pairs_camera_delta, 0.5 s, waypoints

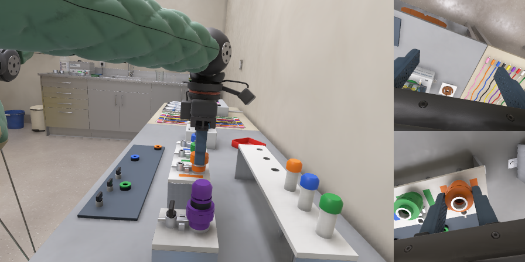R 6 50 510, -7 96 26, -1 26 -97, 37. L -300 -358 1113, -7 96 26, -13 -27 95, 110. Base. Camera 335, 7 -96 -26

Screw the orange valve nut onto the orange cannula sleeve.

R: position x=+0 y=+0 z=+1 rotation rx=-4.3 ry=+58.6 rz=+15.9 grip=-10 | L: position x=+0 y=+0 z=+0 | base forward=+0 left=+0 turn_left=+0.0
